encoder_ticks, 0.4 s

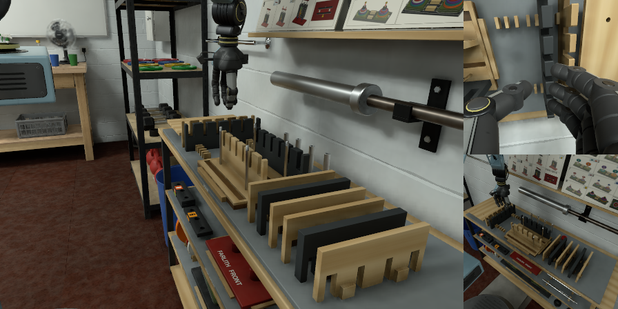R joints -7 41 16 105 -13 32 -47, 699 217 183, 3 9 -100, 23 97 9, 24, tips 0 -25 176, 30 22 178, 0 22 178, -30 22 178. Torso joints 585. Camera 180 -798 389, 44 83 -33, 89 -46 1
1971,2519,2226,3241,1898,2412,1510,24,0,-25,176,30,22,178,0,22,178,-30,22,178,585

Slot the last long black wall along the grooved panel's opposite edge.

1962,2566,2240,3223,1872,2394,1466,23,0,-25,176,30,23,178,0,23,178,-30,23,178,585
